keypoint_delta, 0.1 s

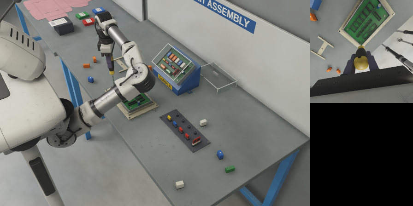R -224 850 1207, 1 100 0, -3 0 -100, 31. Base. Camera 1044, -1 68 74, 100 1 0

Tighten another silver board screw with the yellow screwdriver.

R499491499482501487518501513 B500500500
